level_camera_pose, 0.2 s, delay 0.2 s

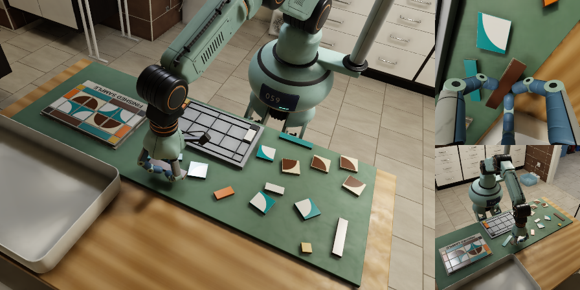R -71 621 492, 0 100 0, -41 0 -91, 21, tips 0 -24 133, 13 10 131, -12 10 131. Base. Camera 1516, 7 72 69, 100 -9 0
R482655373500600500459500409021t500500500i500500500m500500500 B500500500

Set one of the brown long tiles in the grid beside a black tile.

R486652395504600504458505409006t500508495i500494499m501492497
